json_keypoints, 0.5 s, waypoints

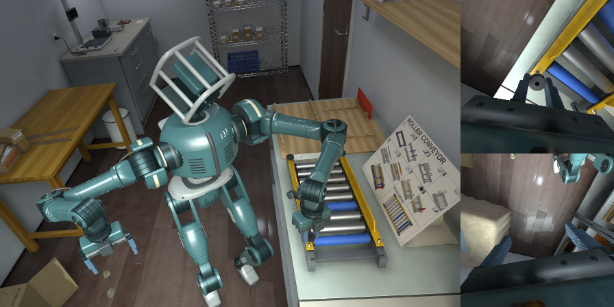R 279 -420 202, 0 0 -100, 0 100 0, 110. L 490 148 117, 1 -1 -100, 11 99 0, 30. Base. Camera 964 -299 972, -73 32 -61, 48 87 -12
{"right": {"points": [278.5, -419.6, 321.8, 278.5, -484.7, 201.8, 278.5, -354.7, 201.8]}, "left": {"points": [488.5, 149.0, 237.1, 492.2, 173.3, 117.0, 487.0, 123.4, 117.2]}, "base": [0.0, 0.0, 0.000]}

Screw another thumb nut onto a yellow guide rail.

{"right": {"points": [278.1, -419.1, 321.7, 278.1, -484.1, 201.6, 278.1, -354.1, 201.7]}, "left": {"points": [489.8, 149.2, 215.7, 489.5, 158.5, 95.6, 487.3, 138.6, 95.8]}, "base": [-0.2, 0.2, 0.000]}
